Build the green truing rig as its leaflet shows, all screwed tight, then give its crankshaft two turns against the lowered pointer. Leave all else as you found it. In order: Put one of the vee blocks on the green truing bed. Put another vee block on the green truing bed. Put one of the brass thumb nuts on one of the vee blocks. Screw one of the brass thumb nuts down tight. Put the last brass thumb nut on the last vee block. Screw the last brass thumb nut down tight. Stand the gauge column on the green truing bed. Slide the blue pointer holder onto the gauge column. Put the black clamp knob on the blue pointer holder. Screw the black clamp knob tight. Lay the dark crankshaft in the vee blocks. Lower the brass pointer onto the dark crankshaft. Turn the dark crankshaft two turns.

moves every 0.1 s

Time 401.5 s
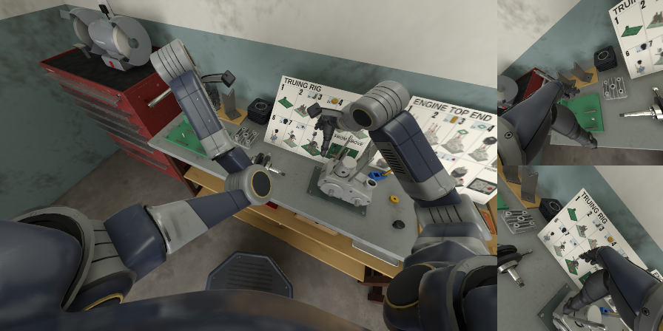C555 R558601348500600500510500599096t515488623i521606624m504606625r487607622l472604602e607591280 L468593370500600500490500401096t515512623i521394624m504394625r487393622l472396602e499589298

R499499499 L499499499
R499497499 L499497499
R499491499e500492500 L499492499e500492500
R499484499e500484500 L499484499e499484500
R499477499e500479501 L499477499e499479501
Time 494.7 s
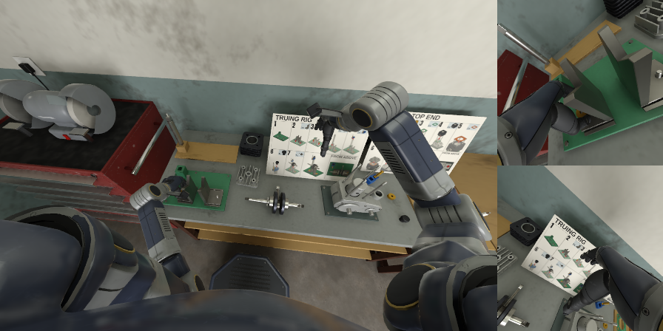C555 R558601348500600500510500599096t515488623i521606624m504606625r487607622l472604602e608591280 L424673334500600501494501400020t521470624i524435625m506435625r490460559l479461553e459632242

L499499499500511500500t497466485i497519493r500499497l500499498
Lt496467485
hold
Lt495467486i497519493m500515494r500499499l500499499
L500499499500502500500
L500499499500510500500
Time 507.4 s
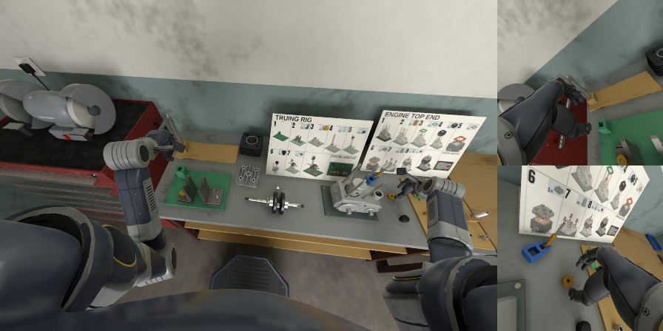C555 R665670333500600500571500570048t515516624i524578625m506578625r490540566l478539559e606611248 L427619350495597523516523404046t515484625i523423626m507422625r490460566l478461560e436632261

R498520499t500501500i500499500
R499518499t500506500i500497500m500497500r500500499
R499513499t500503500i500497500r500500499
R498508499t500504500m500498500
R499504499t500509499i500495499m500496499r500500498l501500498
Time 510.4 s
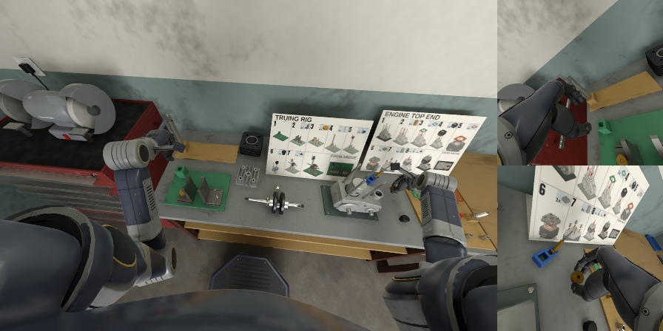C555 R659664338500600500572500569022t515528624i524565626m506566625r490541556l478542551e606611248 L427619350495597523516523404046t515484625i523423626m507422625r490460566l478461560e436632261

R467468523e502496509
R463468525e503494512
R462468526e503494517
R463468526e503493520
R463468526e503490523
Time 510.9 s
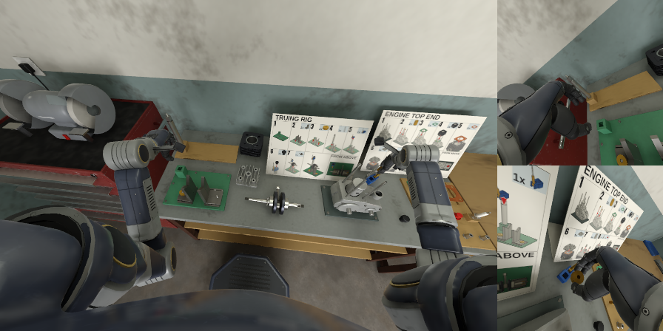C555 R639647352500600500572500570022t515528624i524565626m506566625r490543556l478542551e607609255 L427619350495597523516523404046t515484625i523423626m507422625r490460566l478461560e436632261

R462469525e502489524
R461472523e500490525
R458477518e497493522
R454483512e494497518
R451489506e492501515
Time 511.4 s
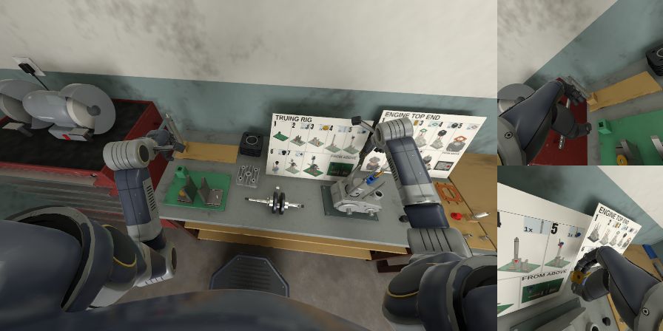C555 R616635362500600500572500570022t515528624i524565626m506566625r490543556l478542551e606605267 L427619350495597523516523404046t515484625i523423626m507422625r490460566l478461560e436632261

R448494502e490504513
R447496499500499500500e488505512
R447497498500498500500e488505513
R446498498500496500500e488504514
R445497499500493500500e488502515
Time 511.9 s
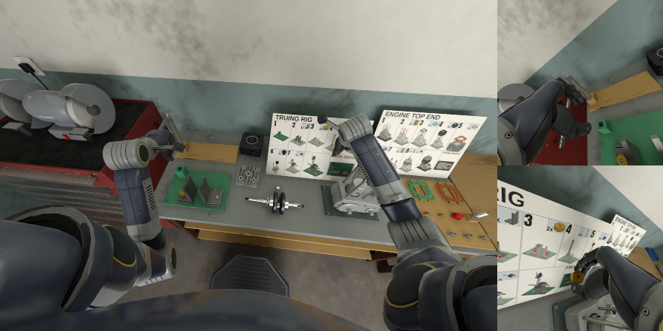C555 R586633362501600501569499573022t515528624i524565626m506566625r490543556l478542551e600607273 L427619350495597523516523404046t515484625i523423626m507422625r490460566l478461560e436632261

R445497499500490501500e488500515
R445497499499487501500
R445497498499486500500
R445497498500486500500
R445498498500486500500e486497517
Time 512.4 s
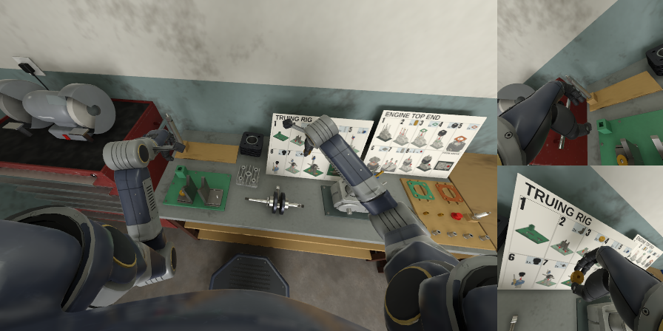C555 R556632361500600500549500587022t515528624i524565626m506566625r490543556l478542551e592608281 L427619350495597523516523404046t515484625i523423626m507422625r490460566l478461560e436632261

R445498499500486500500e486494519
R446497499500486501500e483495519
R446496499500486501500e481495519
R445497498500486500500e479493520
R445497498501486500500e477493520
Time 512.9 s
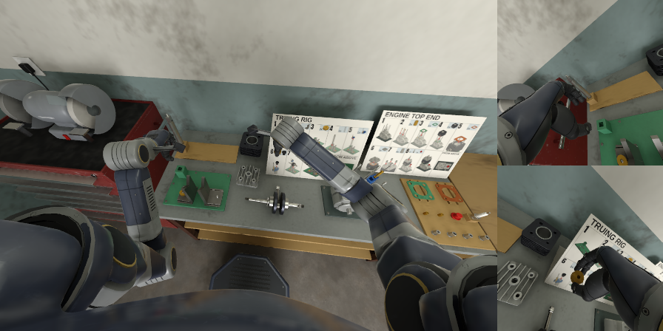C555 R525631361501600500524500597022t515528624i524565626m506566625r490543556l478542551e582605292 L427619350495597523516523404046t515484625i523423626m507422625r490460566l478461560e437632261

R447498497501486501500e477493518
R448500495500486501500e476494515
R451505491500487500500e477497511
R455512485500487500500e481502505
R460519479500486501500e485507499
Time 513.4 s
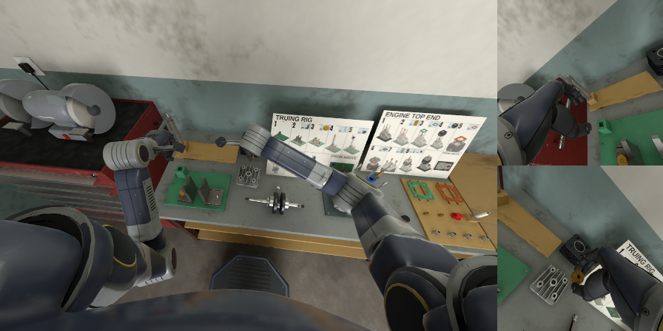C555 R498635356501600500498500600022t515528624i524565626m506566625r490543556l478542551e570603299 L427619350495597523516523404046t515484625i523423626m507422625r490460566l478461560e437632261

R463524474500486501500e488510495
R464527471501486501500e488511494
R464528471501486501500
R464528471500486500500
R464527471500487500500
